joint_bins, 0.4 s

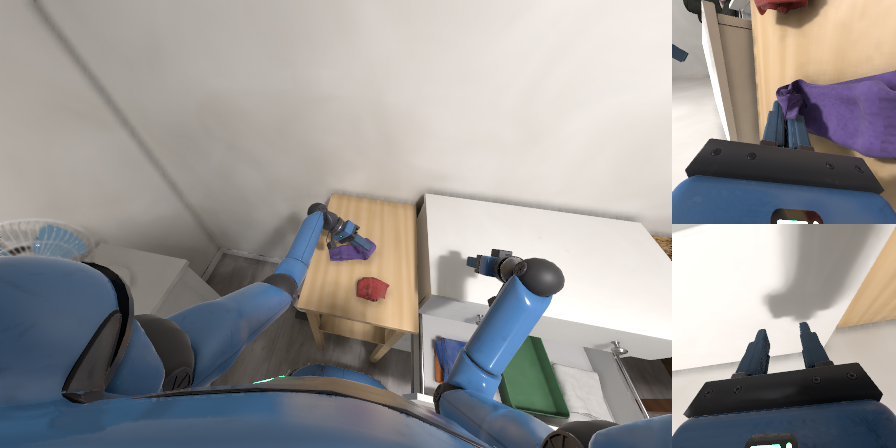R joints 23 5 129 13 -101 -16, 507 -342 456, 59 0 -81, 1 100 0, 44. L joints -4 29 60 57 -93 -8, 578 -4 334, -12 -83 -54, 15 52 -84, 8. Torso joints 697. Base. Head 11 52. Camera 105 15 1054, 61 12 -78, 20 -98 0

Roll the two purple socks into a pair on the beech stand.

128 128 128 128 128 128 118 128 127 131 123 129 131 13 128 128 128 128 128 128
